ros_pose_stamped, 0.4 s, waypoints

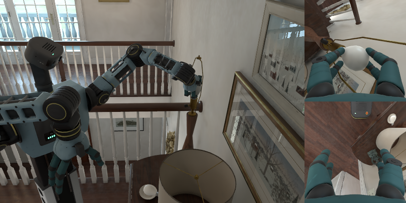R 493 -129 1474, 0 0 -100, 0 100 0, 112, tips 19 -66 131, 19 66 131, -19 66 131, -19 -66 131. L 404 596 1434, -19 73 -65, -16 63 76, 46, tips 19 31 131, 19 -32 131, -19 -38 131, -19 32 132. Camera 951 -326 1973, -58 64 -51, 74 68 1
right_pose: {position: {x: 0.4932, y: -0.1290, z: 1.4743}, orientation: {x: 0.001, y: 1.000, z: 0.000, w: 0.000}}
right_gripper: {position: 0.1117}
right_thumb: {thumb_x: 0.0186, thumb_y: -0.0658, thumb_z: 0.1312}
right_index: {index_x: 0.0186, index_y: 0.0657, index_z: 0.1312}
right_middle: {middle_x: -0.0186, middle_y: 0.0657, middle_z: 0.1312}
right_ring: {ring_x: -0.0186, ring_y: -0.0657, ring_z: 0.1312}
left_pose: {position: {x: 0.4040, y: 0.5963, z: 1.4342}, orientation: {x: 0.112, y: -0.902, z: -0.413, w: 0.052}}
left_gripper: {position: 0.0461}
left_thumb: {thumb_x: 0.0190, thumb_y: 0.0307, thumb_z: 0.1309}
left_index: {index_x: 0.0186, index_y: -0.0316, index_z: 0.1309}
left_middle: {middle_x: -0.0186, middle_y: -0.0383, middle_z: 0.1311}
left_ring: {ring_x: -0.0186, ring_y: 0.0323, ring_z: 0.1315}

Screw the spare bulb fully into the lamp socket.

right_pose: {position: {x: 0.4924, y: -0.1277, z: 1.4747}, orientation: {x: 0.001, y: 1.000, z: 0.000, w: 0.000}}
left_pose: {position: {x: 0.4006, y: 0.5977, z: 1.4336}, orientation: {x: -0.071, y: -0.907, z: -0.414, w: -0.031}}
left_gripper: {position: 0.0275}
left_thumb: {thumb_x: 0.0188, thumb_y: 0.0222, thumb_z: 0.1292}
left_index: {index_x: 0.0186, index_y: -0.0171, index_z: 0.1283}
left_middle: {middle_x: -0.0186, middle_y: -0.0206, middle_z: 0.1291}
left_ring: {ring_x: -0.0186, ring_y: 0.0172, ring_z: 0.1277}
